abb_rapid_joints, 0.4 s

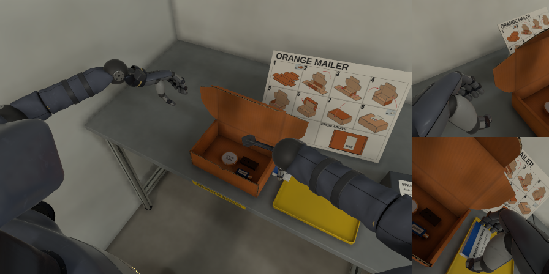R joints 99 41 -113 107 53 -59 79, 577 -155 991, 0 0 -100, 100 4 0, 70, tips 15 5 125, 21 90 125, 4 90 125, -13 90 122, -27 87 109. L joints 64 59 -65 89 88 -39 19, 639 257 1037, 9 -46 -88, -97 16 -18, 43, tips 15 -18 124, 21 -76 125, 4 -76 125, -13 -76 122, -28 -78 110. Torso joints 753. Base. Camera 111 -223 1675, 51 37 -78, 51 -86 -7
T_ROB_R: MoveAbsJ [98.8,41.3,-113.5,107.3,52.6,-58.6,79.0], vmax, fine, tool0;
T_ROB_R: g_MoveTo 70.1;
T_ROB_R: Set_thumb [15.3,5.0,124.7];
T_ROB_R: Set_index [20.6,90.2,125.3];
T_ROB_R: Set_middle [4.0,90.1,125.2];
T_ROB_R: Set_ring [-12.8,89.9,121.6];
T_ROB_R: Set_little [-27.2,86.8,109.5];
T_ROB_L: MoveAbsJ [63.5,59.4,-64.9,89.3,88.0,-39.1,19.0], vmax, fine, tool0;
T_ROB_L: g_MoveTo 42.5;
T_ROB_L: Set_thumb [14.7,-18.3,123.9];
T_ROB_L: Set_index [21.5,-75.7,125.1];
T_ROB_L: Set_middle [3.5,-76.0,125.3];
T_ROB_L: Set_ring [-12.9,-76.3,122.0];
T_ROB_L: Set_little [-27.6,-78.1,109.6];
Set_torso [753.1];
Set_base [0.0,0.0,0.0];

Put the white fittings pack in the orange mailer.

T_ROB_R: MoveAbsJ [96.7,24.3,-110.2,99.8,54.1,-65.6,87.8], vmax, fine, tool0;
T_ROB_R: g_MoveTo 55.3;
T_ROB_R: Set_thumb [15.5,23.0,124.3];
T_ROB_R: Set_index [20.6,81.8,125.5];
T_ROB_R: Set_middle [4.1,83.6,125.0];
T_ROB_R: Set_ring [-12.6,86.6,121.6];
T_ROB_L: MoveAbsJ [59.6,56.6,-60.5,81.9,102.1,-36.6,16.9], vmax, fine, tool0;
T_ROB_L: g_MoveTo 44.4;
T_ROB_L: Set_thumb [14.7,-17.1,123.9];
T_ROB_L: Set_index [21.4,-75.8,125.1];
T_ROB_L: Set_middle [3.5,-77.2,125.3];
T_ROB_L: Set_ring [-12.9,-77.4,122.0];
T_ROB_L: Set_little [-28.0,-78.5,109.6];
